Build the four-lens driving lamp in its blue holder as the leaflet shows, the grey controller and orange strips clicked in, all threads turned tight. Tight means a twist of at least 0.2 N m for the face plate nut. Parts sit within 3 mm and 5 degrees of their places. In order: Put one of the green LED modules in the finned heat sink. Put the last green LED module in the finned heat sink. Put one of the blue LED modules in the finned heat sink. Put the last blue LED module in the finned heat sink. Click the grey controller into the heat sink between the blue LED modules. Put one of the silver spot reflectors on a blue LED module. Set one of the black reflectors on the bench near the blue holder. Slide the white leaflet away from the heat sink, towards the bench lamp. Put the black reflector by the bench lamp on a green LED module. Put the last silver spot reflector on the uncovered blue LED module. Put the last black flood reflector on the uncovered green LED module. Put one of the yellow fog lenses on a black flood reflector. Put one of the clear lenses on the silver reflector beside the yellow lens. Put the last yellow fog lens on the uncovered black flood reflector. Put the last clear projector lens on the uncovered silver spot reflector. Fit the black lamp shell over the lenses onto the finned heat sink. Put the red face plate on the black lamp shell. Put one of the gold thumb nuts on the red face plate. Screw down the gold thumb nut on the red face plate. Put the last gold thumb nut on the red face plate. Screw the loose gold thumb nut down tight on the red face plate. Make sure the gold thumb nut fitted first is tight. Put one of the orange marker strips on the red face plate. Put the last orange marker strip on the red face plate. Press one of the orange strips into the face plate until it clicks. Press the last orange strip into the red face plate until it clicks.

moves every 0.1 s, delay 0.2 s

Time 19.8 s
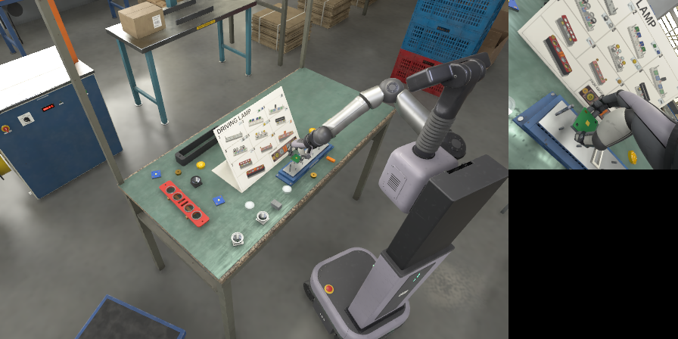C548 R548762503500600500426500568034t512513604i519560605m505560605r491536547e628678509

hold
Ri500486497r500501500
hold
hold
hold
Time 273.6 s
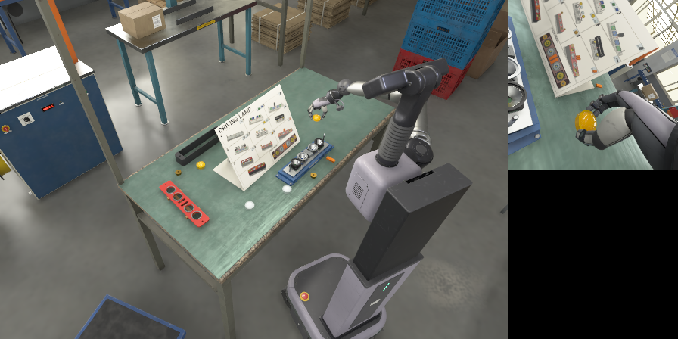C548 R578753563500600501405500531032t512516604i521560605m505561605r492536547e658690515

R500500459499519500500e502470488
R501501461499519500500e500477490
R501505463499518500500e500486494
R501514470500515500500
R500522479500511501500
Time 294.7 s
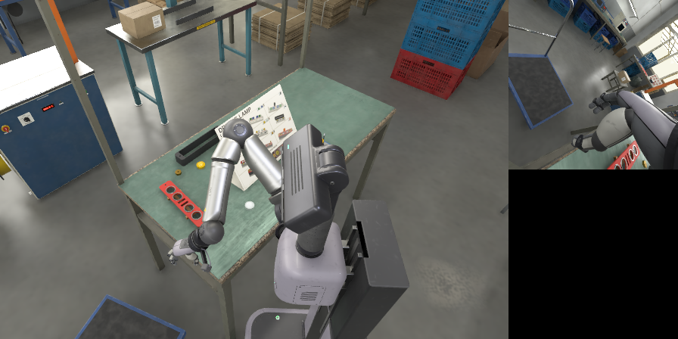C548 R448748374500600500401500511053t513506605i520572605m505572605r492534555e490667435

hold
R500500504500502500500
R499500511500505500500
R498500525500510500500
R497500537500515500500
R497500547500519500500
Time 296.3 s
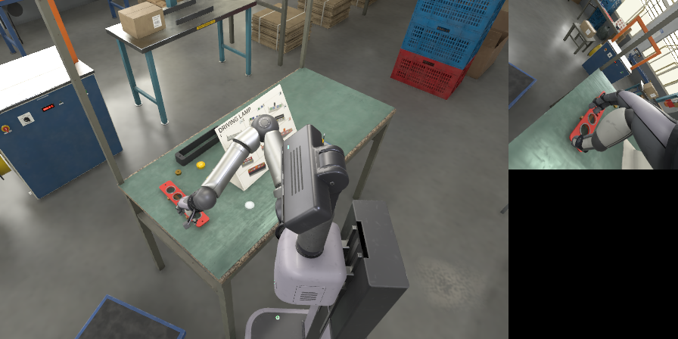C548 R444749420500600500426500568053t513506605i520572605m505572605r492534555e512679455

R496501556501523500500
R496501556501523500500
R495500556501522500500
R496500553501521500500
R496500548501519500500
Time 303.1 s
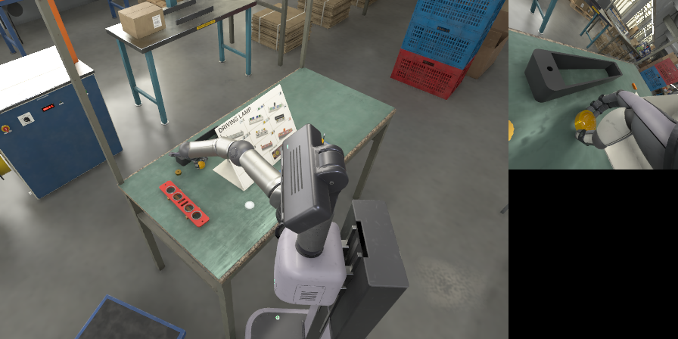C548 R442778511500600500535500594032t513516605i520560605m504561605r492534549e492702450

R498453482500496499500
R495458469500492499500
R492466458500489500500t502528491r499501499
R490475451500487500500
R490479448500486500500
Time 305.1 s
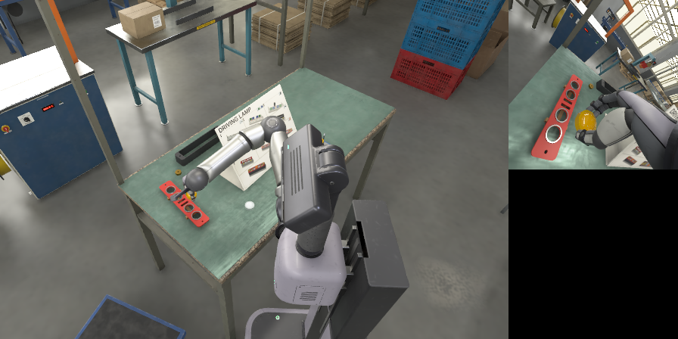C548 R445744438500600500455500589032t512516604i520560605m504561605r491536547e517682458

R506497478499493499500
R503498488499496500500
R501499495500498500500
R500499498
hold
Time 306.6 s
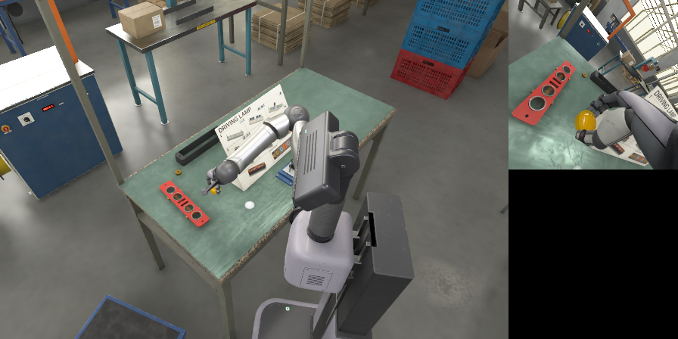C548 R470742448501600500453500588032t512516604i520560605m504561605r491536547e537679469

B462456421
B461456420
B461456420
B463457423
B465459427
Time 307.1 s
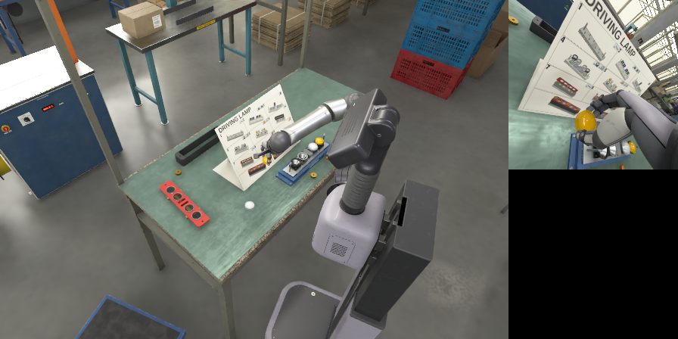C548 R521742486500600500478500598032t512516604i520560605m504561605r491536547e590679487

B468463434
B472468442
B478473452
B483479463
B489486475
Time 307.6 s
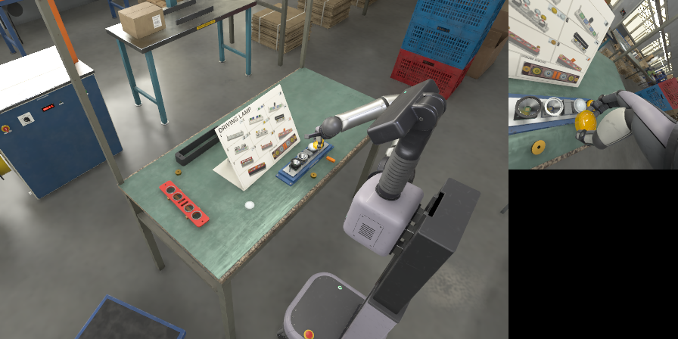C548 R574742506500600500503500600032t512516604i520560605m504561605r491536547e642679491

B495493487
hold
hold
hold
hold
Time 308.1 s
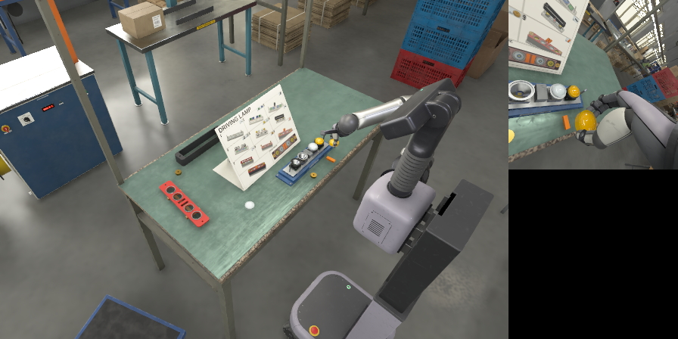C548 R587742509500600500509500600032t512516604i520560605m504561605r491536547e658679489

hold
hold
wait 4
R497500499500498500500
R493501498500496500500
R487503497500492500500
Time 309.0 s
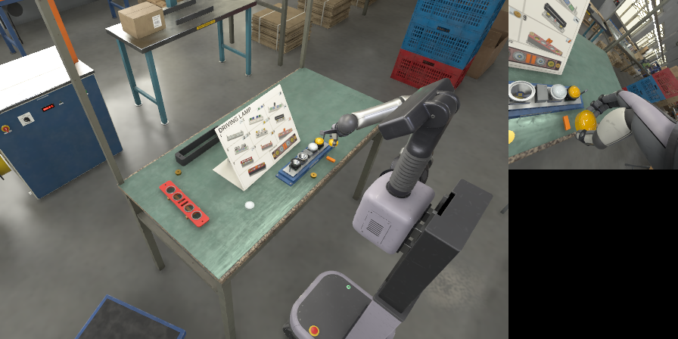C548 R587742510500600500509500600032t512516604i520560605m504561605r491536547e658679489

R481504496500488500500
R476506495500484500500
R473506495500481500500
R471507494500480500500
R470507494500479501500
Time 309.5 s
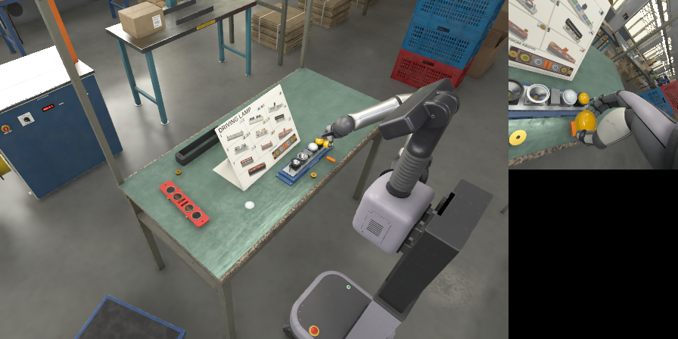C548 R580744509501600500493500600032t512516604i520560605m504561605r491536547e654677490

R470507494500480501500
R470508494500480501500t503527492i498485496m501486495
R470508494500480500500
R470507495500479500500
R471507494500479500500
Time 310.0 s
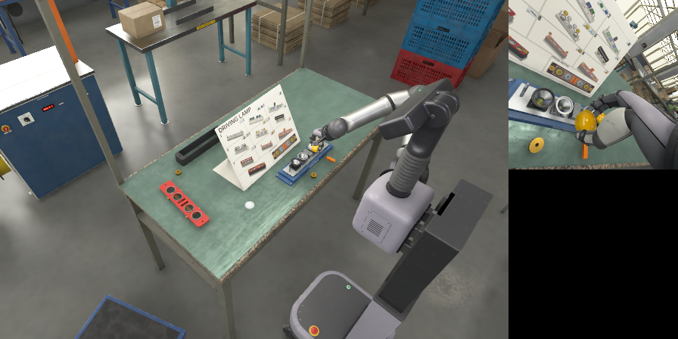C548 R567748506500600500464500593032t513516605i520560605m505561605r491536547e646674492

R471507494500480501500
R471508494500480501500
R471511494500480501500
R475519495501483501500e481510507
R481527496501487501500
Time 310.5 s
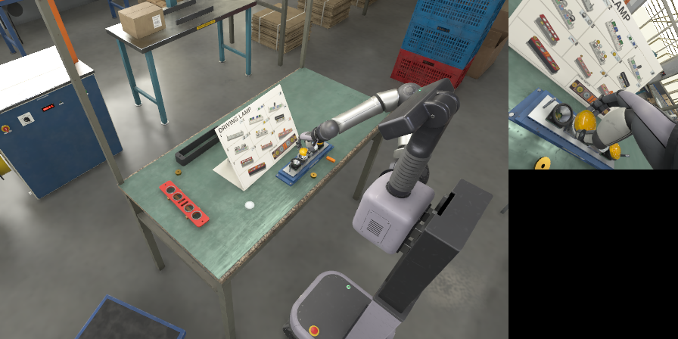C548 R555751504501600500437500578032t513516605i520560605m506561605r491536547e638673493

R489527497
R495521498500496500500
R498511499
hold
hold
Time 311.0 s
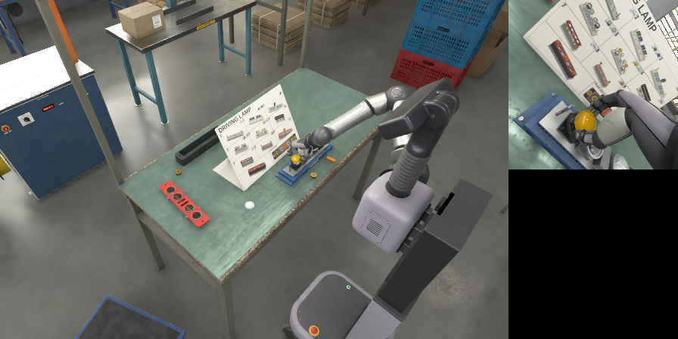C548 R548761503500600500426500567032t513516605i520560605m506561605r491536547e630678496

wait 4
R500502498
R501504498
R501506498
R501506498
hold
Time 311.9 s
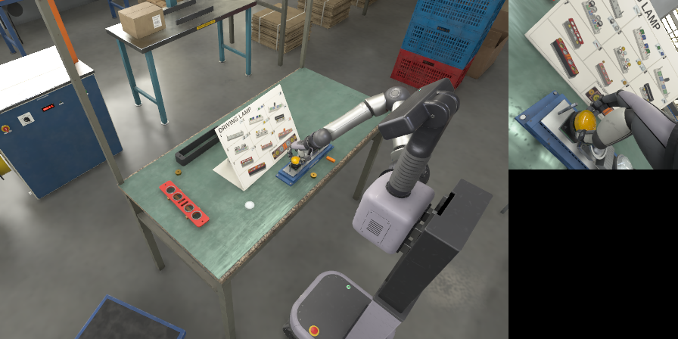C548 R548763503500600500426500567032t513516605i520560605m506561605r491536547e629678496

hold
R500501499
hold
Rt503528491
Rt503521495i498489497m499490497
Rt501507499i499496499m500496499
Rt499499500i500501500m500501500
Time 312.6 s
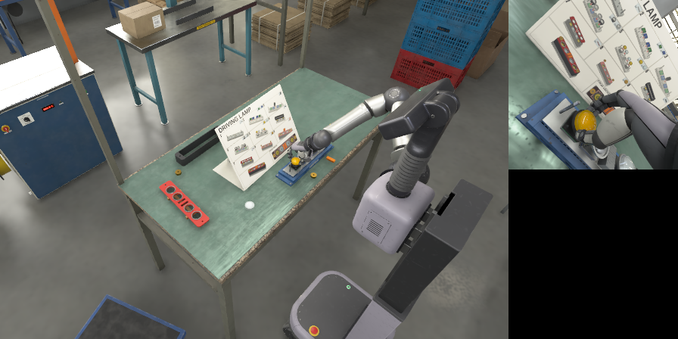C548 R548764503500600501426499567032t513516605i520560605m506561605r491536547e629679496

Rt499498500i500502500m500502500
Rt499498499i500503500m500504500
Rt499497500i500504500m500505501
Rt499493500i500508500m500510501r500499504
Rt500495500m500511501r501498505
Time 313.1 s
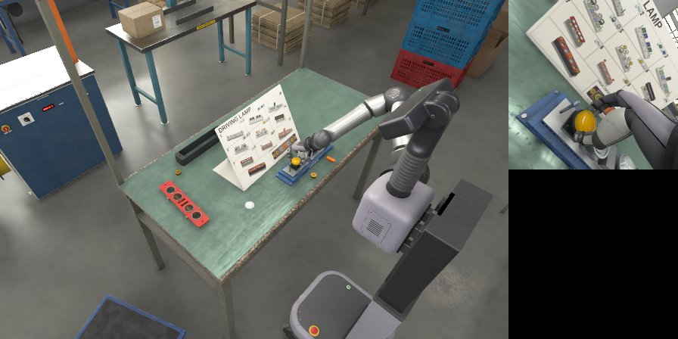C548 R549764503500600501426499567037t513513605i520562605m505562605r491536547e629679496

Rt500498500m500507500r501498506
Rm500500499r500499505
Rt500501500m500498500
Rm500498500
hold
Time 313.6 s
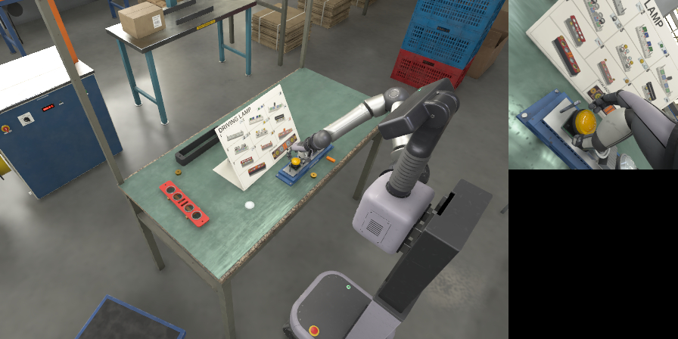C548 R549764503500600500426500567051t513508605i520570605m506572605r492533553e629679497

Rr500500501
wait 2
R500493499
R499486498
R495473494
R489465488t500498500i500502500m500501500
R476468476
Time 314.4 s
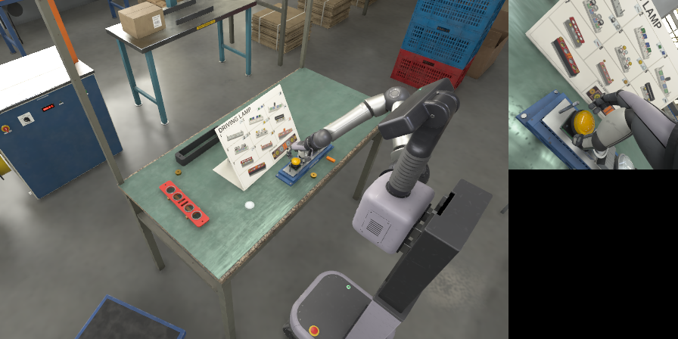C548 R549762503500600500426500567050t513508604i520570605m505571605r491534556e630678496

R465479465
R456491457500500500500m500501500
R453497454
R453499453e444499485
R453499453
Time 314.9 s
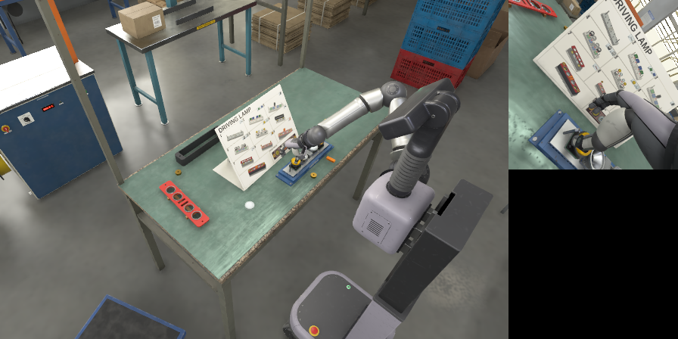C548 R538752493500600501426500567053t513507604i520572605m506572605r491534556e620671492

R453499453
R453500453
R453500453
R454500454e454510470
R457505456e456516470
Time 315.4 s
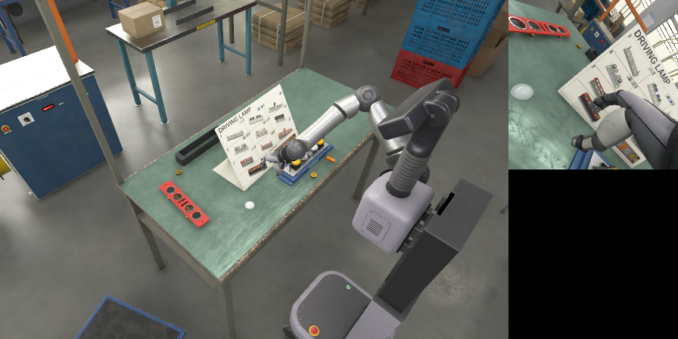C548 R518752473500600500426500567053t513506604i520572605m506572605r491534556e596670483

R462513460e461520472
R472524471e468523478
R483533483
R493538493
R499539498
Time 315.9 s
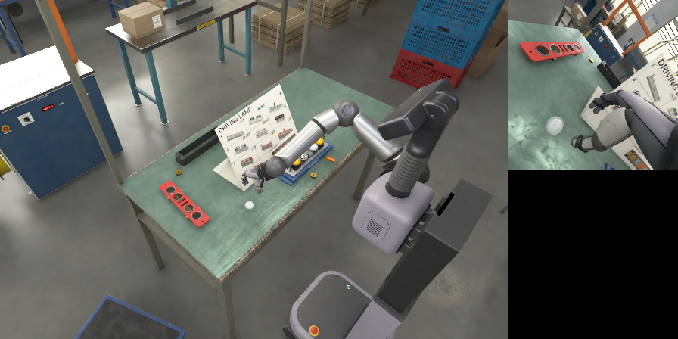C548 R500756455501600500426500567053t513506604i520572605m506572605r491534556e577677471

R501532500
R501524499
R500513499
hold
hold
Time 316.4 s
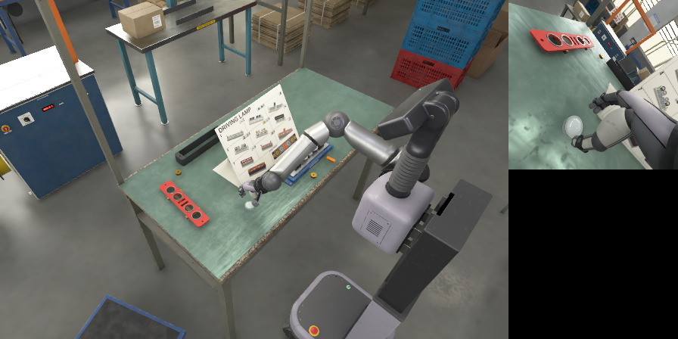C548 R498771454500600500426500567053t513506604i520572605m506572605r491534556e572686468

hold
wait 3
R502504500
R503509500
R503514499
R501515499e498511501
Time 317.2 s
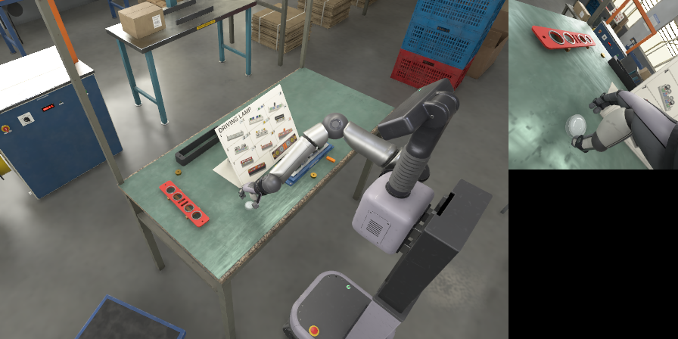C548 R498773454500600500426500567053t513506604i520572605m506572605r491534556e571687468

R500514500e498511501
R500512500e498511501
R500508500
hold
hold
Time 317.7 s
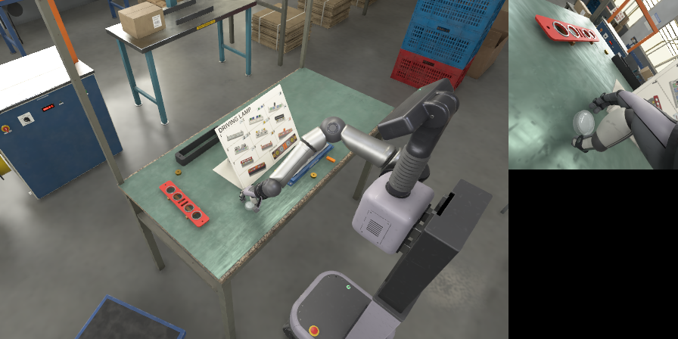C548 R498779454500600500426500567053t513506604i520572605m506572605r491534556e570691468

Rt500504500i500496500m500496500
Rt500505500i500495500m500495500
Rt500505500i500495500m500495500
Rt500505500i500495500m500495500
Rt500504500i500495500m500495500
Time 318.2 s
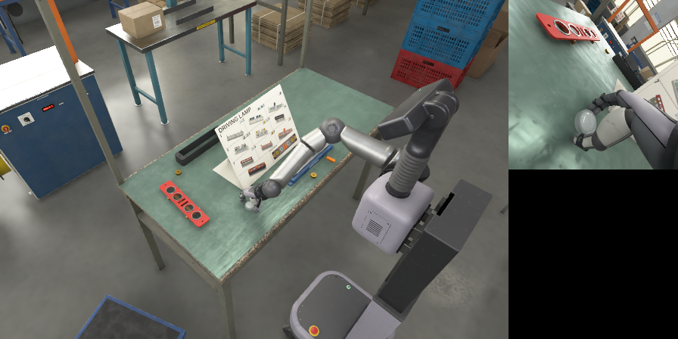C548 R498780454500600500426500567046t513510605i520568605m505568605r491534556e570692468

Rt500504500i500495500m500495500
Rt500504500i500495500m500495500
Rt500499500i500495500m500495500
Rt500505499i500498499m500498499
Rt501517497i499494499m500494498r500500498
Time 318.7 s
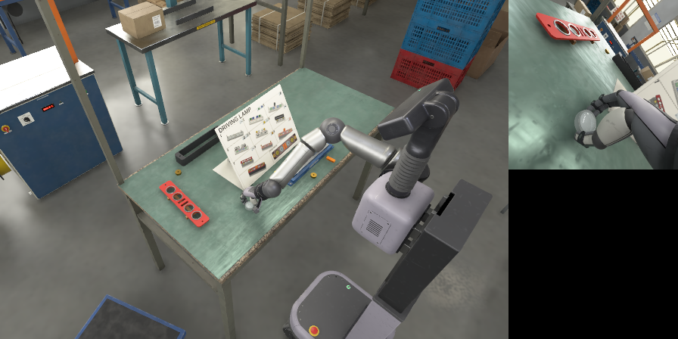C548 R498780454500600500426500567036t513514605i520562606m505562605r491534556e570692468

Rt502528493i499490498m499491497
Rt502528492i499488497m499489496r500500497
Rt502527492i499485496m499486495
Ri498484496r500500498
Rr500500498
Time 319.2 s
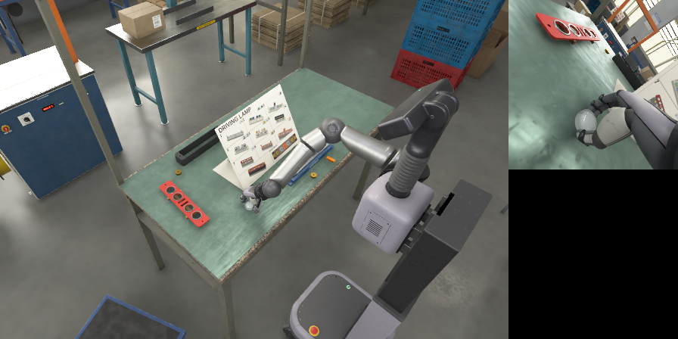C548 R498780454500600500426500567032t513517604i520562605m505561605r491534553e570692468

Rr500500498
hold
Rr500501498
R501498499
R501494499
R501487499m501487496r500501498
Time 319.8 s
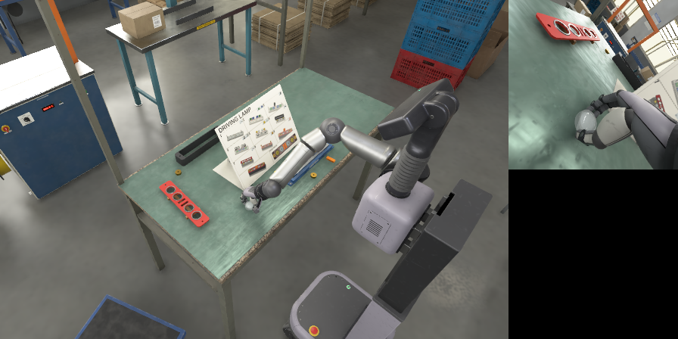C548 R498780454500600500426500567032t513516605i520561605m504561605r491534550e570692468

R500476500
R500464500
R500453500
R503447501e516469506
R511449509e523470513
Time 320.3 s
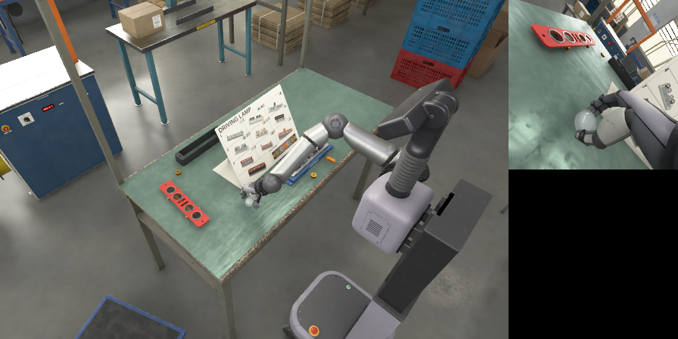C548 R498771454500600500426500567032t513516605i520561605m506561605r491535547e571687469

R521458519
R531473529
R538487536
R541496539e541489529
R542499541e543494529
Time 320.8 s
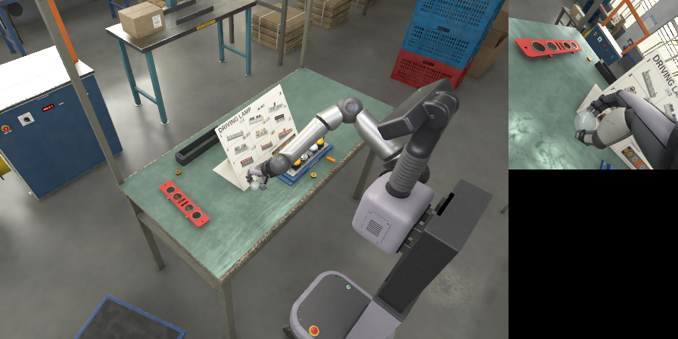C548 R506753461500600500426499567032t513516605i520561605m506561605r491535547e582674474

R542500541
R542500541500501500500
R542500540
R542499540
R542499540e551504517
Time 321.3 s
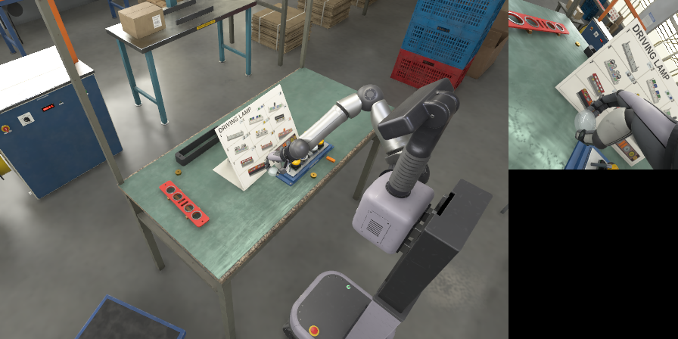C548 R524753479499600500426499567032t513516605i520561605m506561605r491535547e600671486

R542499540
R541500540
R541500540500500499500
R541501539
R540504538
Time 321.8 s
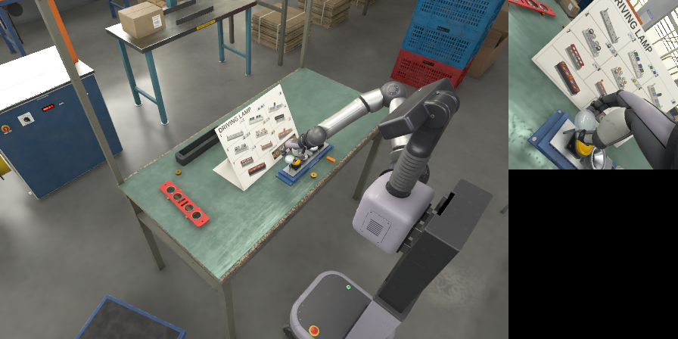C548 R542753497499600500426499568032t513516605i520561605m506561605r491535547e623672493

R533513531500500500500
R524522523
R513524513
R506520506
R501511501
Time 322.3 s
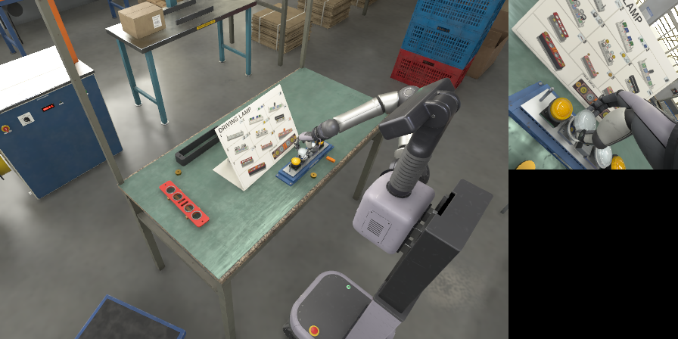C548 R557758511499600500426500568032t513516605i520561605m506561605r491535547e640677494

hold
hold
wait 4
R499501499
R498503500
R498504500
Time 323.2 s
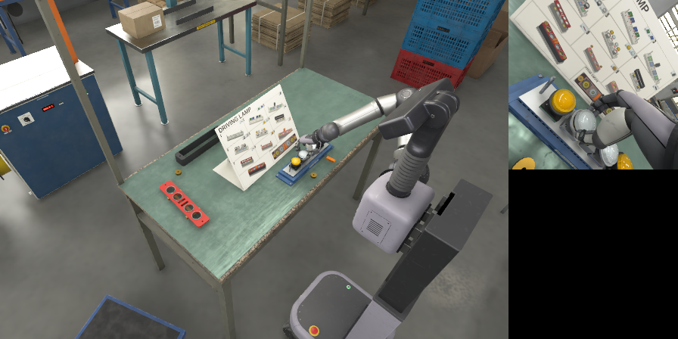C548 R558762512499600500426500568032t513516605i520561605m506561605r491535547e640680496

R499504500
hold
R500501499
R500501499500500499500
hold
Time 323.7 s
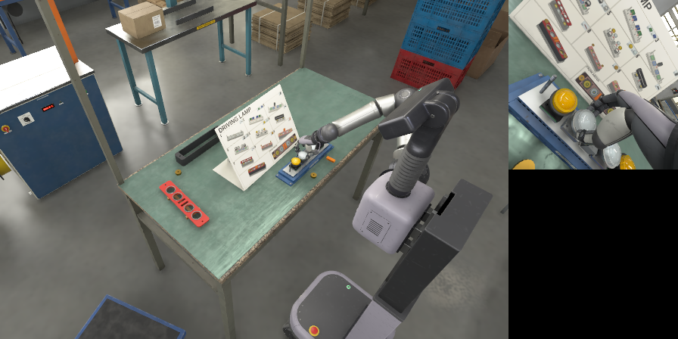C548 R557764512499600500426500568032t513516605i520561605m506561605r491535547e639680496

hold
Rt501521495i499489498m499490497r500501499
Rt500507499i500496499m500497499r500501500
Rt500499500i500501500m500501500r500499500
Rt500498500i500502500m500502500r500499501
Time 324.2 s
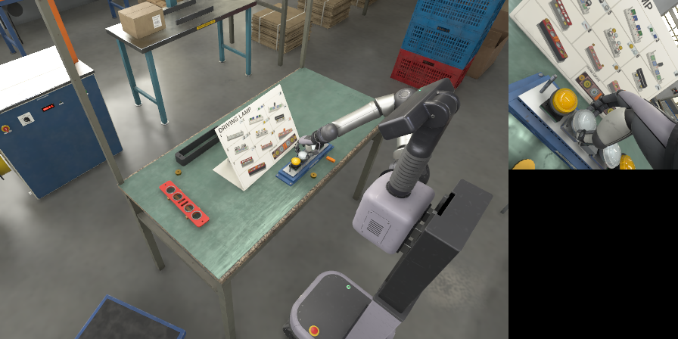C548 R557764512500600500426500568033t513516605i520561605m505561605r491536547e639680496

Rt500498500i500504500m500504500
Rt500497500i500504500m500505501
Rt500494500i500507500m500510501r500499503
Rt500495500i500505500m500510501r500499505
Rt500497500
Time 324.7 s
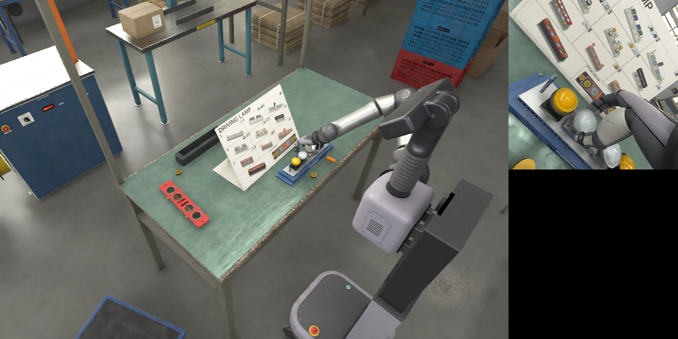C548 R557764512500600500426500568041t513512605i520566605m505564605r491535548e639680496

Rm500501500r500500504
Rm500498500r500500503
Rt500501500
hold
hold
R500493499
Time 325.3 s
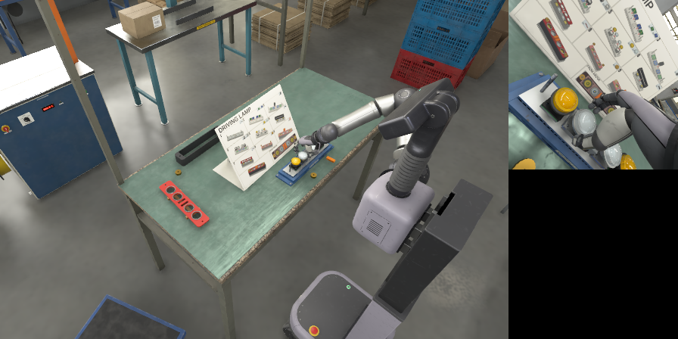C548 R557764512500600500426500568050t513508605i520570605m505571606r491534555e639680496

R500485498r500500501
R501471498e513491494
R505461496500499500500t500495500i500505500m500504500
R516461491500497500500t500489500i500511500m500511500
R527469485500495500500m500510500
R528482484500495500500
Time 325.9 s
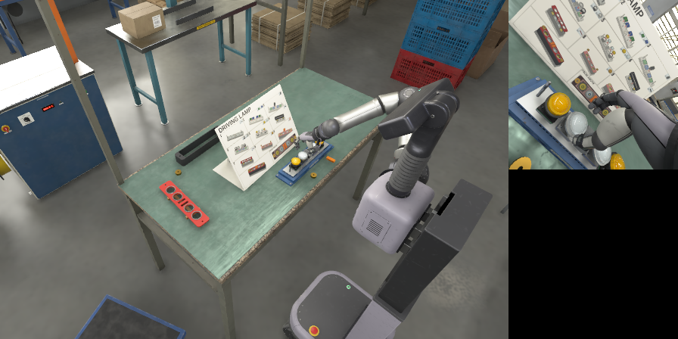C548 R558756512500600500426500567051t513508605i520571605m505571606r491534556e642678494

R522492486500495500500
R512498491
hold
hold
hold
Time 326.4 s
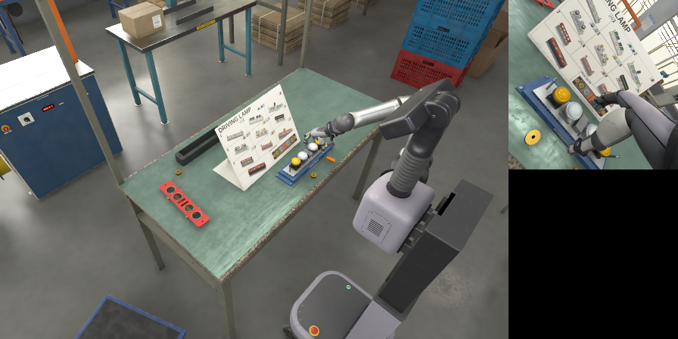C548 R568748507500600500422500562071t513497605i520581605m505581606r491534556e658681490

hold
B499498501
B498495502
B497491503
B496487505
B495483507
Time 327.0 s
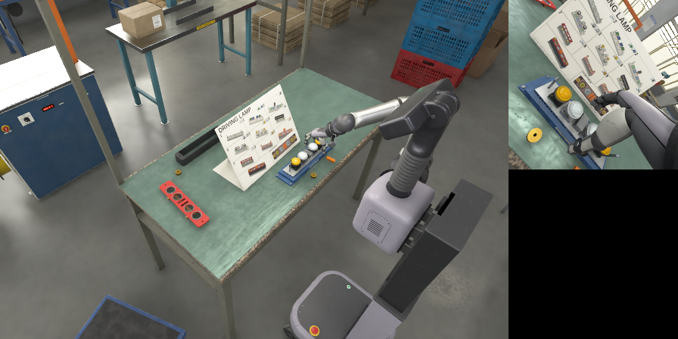C548 R568748507500600500422500562071t513497605i520581605m505581606r491534556e659681490

B494479508
B493476509
B492472511
B490468512
B489465513
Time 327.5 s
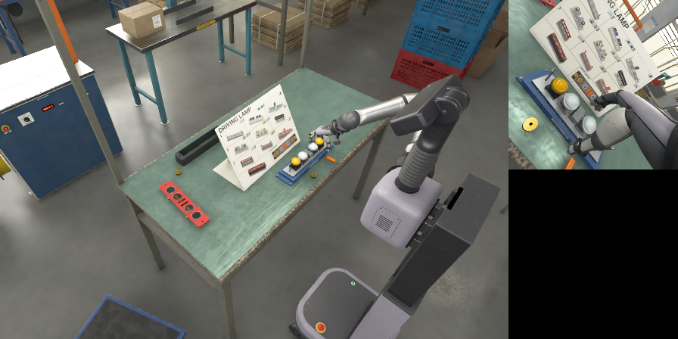C548 R574748511500600500420500560071t513497605i520581605m505581606r491534556e664681496

B488462515
B488458516
B487455517
B486452518
B485449520
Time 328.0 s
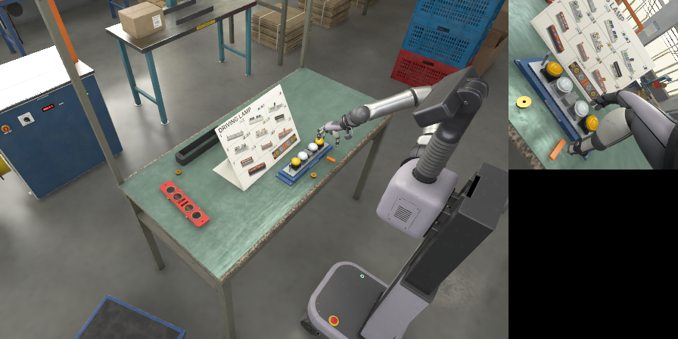C548 R585748518500600500417500556071t513497605i520581605m505581606r491534556e676681509

B484446521
B483443522
B483441523
B483438524
B482436524
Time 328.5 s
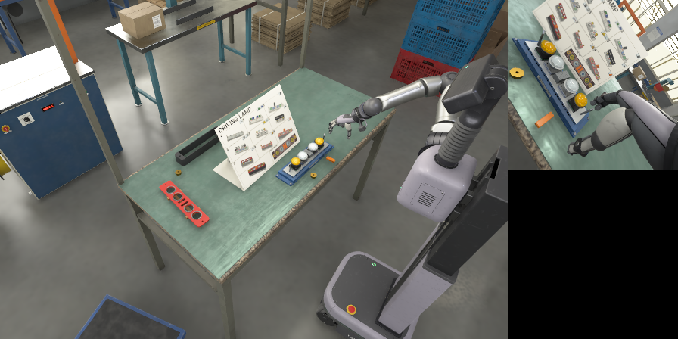C548 R600748530500600500413500550071t513497605i520581605m505581606r491534556e692681527

B481434525
B480433526
B480431527
B480429527
B479427528
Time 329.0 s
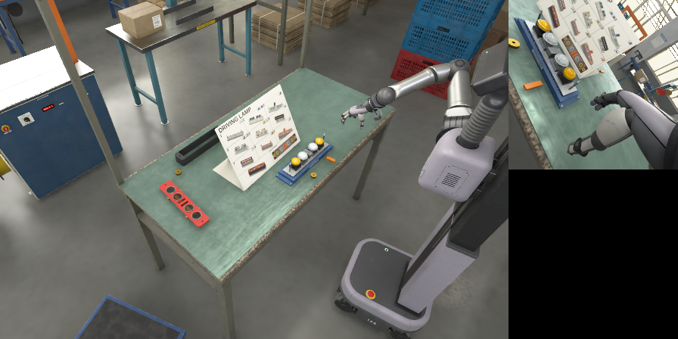C548 R617748547500600500409500542071t513497605i520581605m505581606r491534556e709681552

B479426528
B479426528
B479425529
B478424529
B478424529
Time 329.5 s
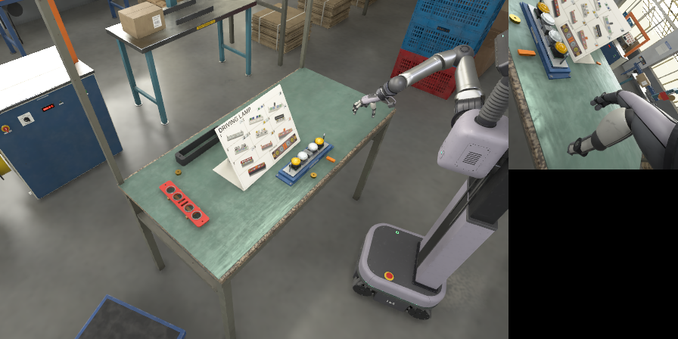C548 R635748567500600500405500532071t513497605i520581605m505581606r491534556e725681582

B478424529
B479424529
B479424529
B479424529
B478425529
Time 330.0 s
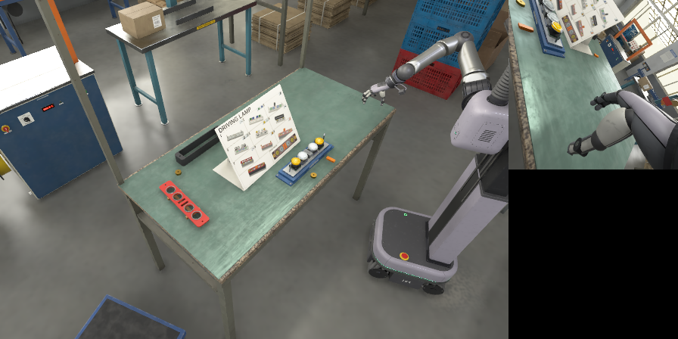C548 R651748590500600500402500522071t513497605i520581605m505581606r491534556e740681614

B479426529
B479427528
B480428527
B480430527
B480432527
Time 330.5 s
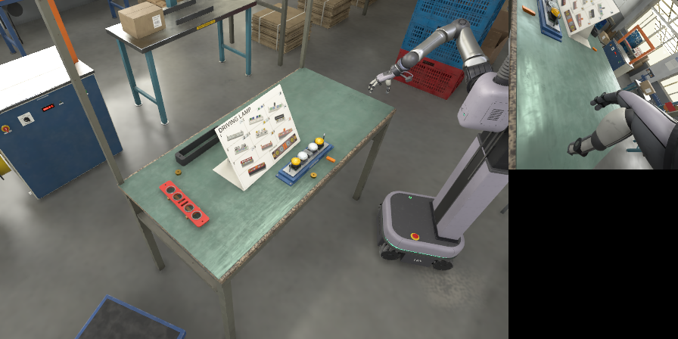C548 R665748614500600500401500512071t513497605i520581605m505581606r491534556e750681648

B480434526
B481435525
B482437524
B483439523
B483442522
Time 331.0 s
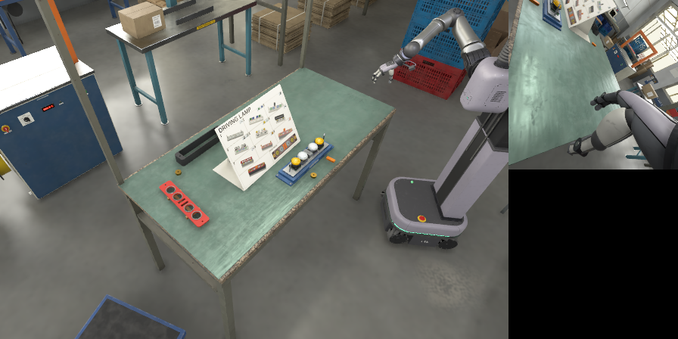C548 R675748637500600500400500502071t513497605i520581605m505581606r491534556e756681679

B484445521
B485448520
B486451519
B486453518
B487456517
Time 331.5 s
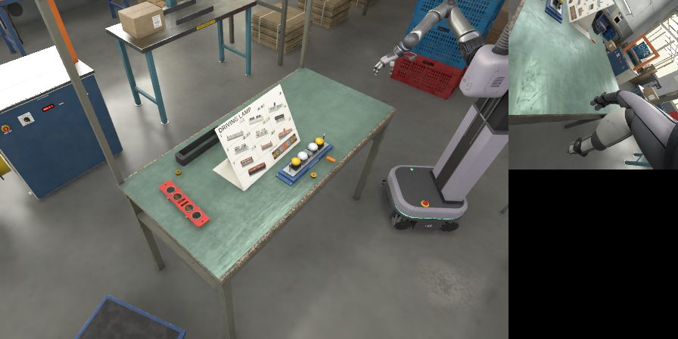C548 R681748658500600500400500494071t513497605i520581605m505581606r491534556e759681705

B488460515
B489464514
B490467513
B491470512
B492474510
